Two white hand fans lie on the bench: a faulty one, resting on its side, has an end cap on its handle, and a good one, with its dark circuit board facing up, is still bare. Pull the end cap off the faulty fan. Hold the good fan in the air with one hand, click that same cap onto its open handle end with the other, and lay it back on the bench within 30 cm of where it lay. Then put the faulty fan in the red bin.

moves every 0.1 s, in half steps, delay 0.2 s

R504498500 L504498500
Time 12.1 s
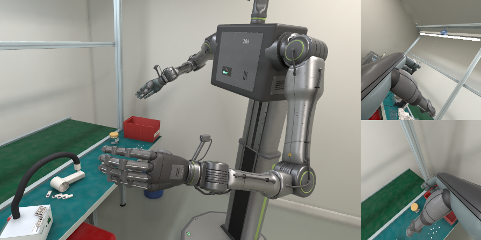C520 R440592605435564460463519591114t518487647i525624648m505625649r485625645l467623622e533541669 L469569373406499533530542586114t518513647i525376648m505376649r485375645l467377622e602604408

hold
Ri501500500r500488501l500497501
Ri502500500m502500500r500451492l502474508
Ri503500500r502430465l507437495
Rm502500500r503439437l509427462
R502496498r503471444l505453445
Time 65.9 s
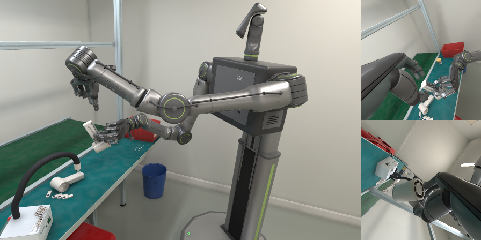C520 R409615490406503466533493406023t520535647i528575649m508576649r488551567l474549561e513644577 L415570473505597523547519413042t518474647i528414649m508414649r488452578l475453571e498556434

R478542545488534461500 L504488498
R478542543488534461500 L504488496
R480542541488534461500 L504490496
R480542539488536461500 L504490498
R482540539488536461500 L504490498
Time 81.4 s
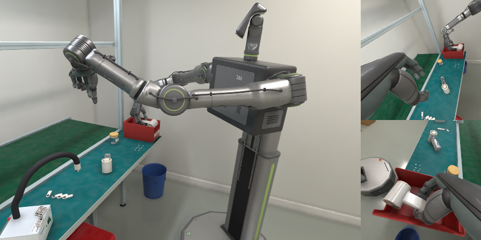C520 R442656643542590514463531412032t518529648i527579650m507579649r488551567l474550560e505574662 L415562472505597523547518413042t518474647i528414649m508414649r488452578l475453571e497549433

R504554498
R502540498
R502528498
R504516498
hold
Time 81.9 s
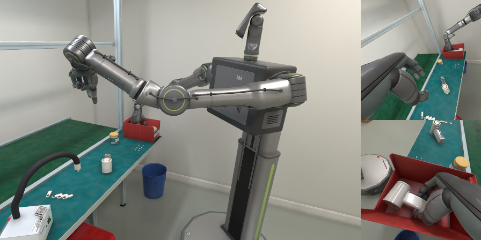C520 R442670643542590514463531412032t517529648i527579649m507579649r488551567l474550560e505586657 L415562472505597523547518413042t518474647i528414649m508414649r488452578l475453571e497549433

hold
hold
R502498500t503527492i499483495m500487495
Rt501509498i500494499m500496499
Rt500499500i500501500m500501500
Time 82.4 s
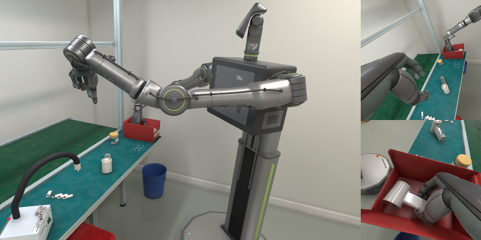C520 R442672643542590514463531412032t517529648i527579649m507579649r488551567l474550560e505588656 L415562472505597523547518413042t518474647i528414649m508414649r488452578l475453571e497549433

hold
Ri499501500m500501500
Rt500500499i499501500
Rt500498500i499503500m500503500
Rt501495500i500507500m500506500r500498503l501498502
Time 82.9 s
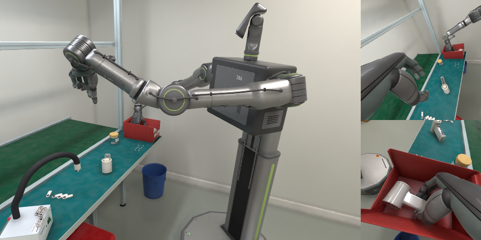C520 R442672643542590514463531412037t516526648i527581650m507582650r488551567l474550560e504588656 L415562472505597523547518413042t518474647i528414649m508414649r488452578l475453571e497549433

Rt501496500i501506499m500506499r500499504l500499504
Rt501498500r501496506l501498507
R504494500t501501500i501501500m500501500r500499507
R504482500r500500505
R504464500r500501504l500500502
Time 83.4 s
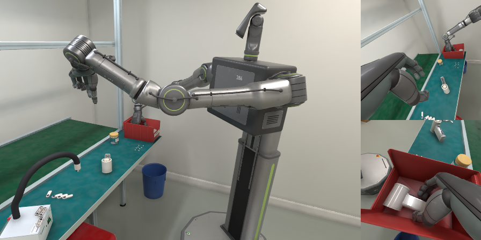C520 R442672643542590514463531412047t517522648i527587649m507588649r488548572l474548566e504588656 L415562472505597523547518413042t518474647i528414649m508414649r488452578l475453571e497549433

R502440498l500500502
R502418500r500500502l500500502
R502394500r500499502
R502378500l501499501
R504370500
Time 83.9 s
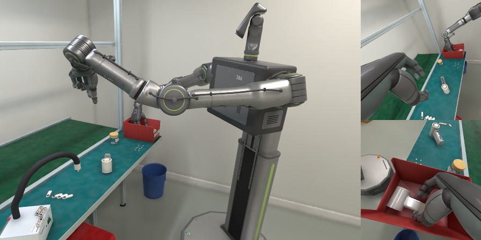C520 R442663643541590514463531412046t518524648i528587650m507588649r488549577l474547569e505583659 L415562472505597523547518413042t518474647i528414649m508414649r488452578l475453571e497549433

R506372500l501499501
R504382500l500500501
R504394498
R504410498
R504426498
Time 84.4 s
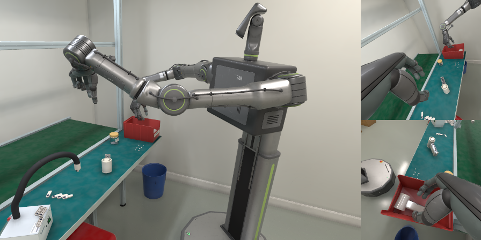C520 R442642643541590515463531412046t518524648i528587650m507588649r488548579l475546571e505559666 L415562472505597523547518413042t518474647i528414649m508414649r488452578l475453571e497549433

R504450500
hold
hold
hold
hold
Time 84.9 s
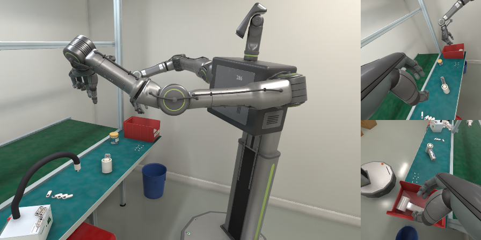C520 R442629643542590514463531412046t518524648i528587650m507588649r488548579l475546571e504542667 L415562472505597523547518413042t518474647i528414649m508414649r488452578l475453571e497549433

hold
hold
hold
R506496500
R508496500
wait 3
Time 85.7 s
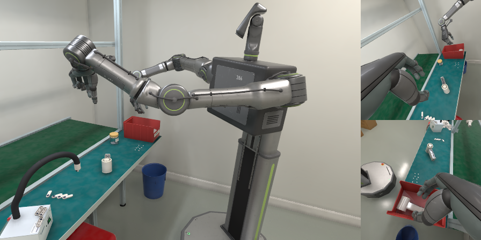C520 R442628643542590514463531412046t518524648i528587650m507588649r488548579l475546571e504542667 L415562472505597523547518413042t518474647i528414649m508414649r488452578l475453571e497549433

hold
hold
hold
hold
hold
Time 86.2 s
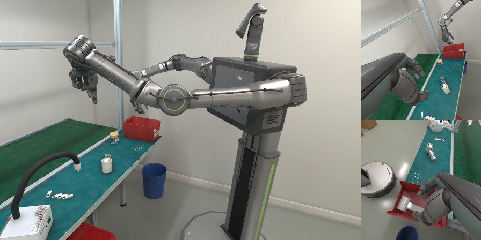C520 R442628643542590514463531412046t518524648i528587650m507588649r488548579l475546571e504542667 L415562472505597523547518413042t518474647i528414649m508414649r488452578l475453571e497549433

hold
hold
hold
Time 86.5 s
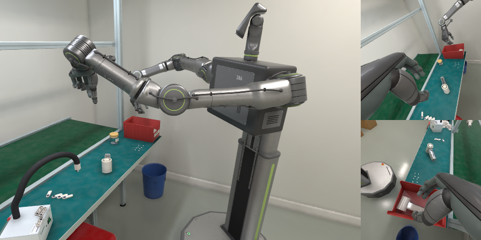C520 R442628643542590514463531412046t518524648i528587650m507588649r488548579l475546571e504542667 L415562472505597523547518413042t518474647i528414649m508414649r488452578l475453571e497549433

hold
hold
hold
hold
hold
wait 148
done
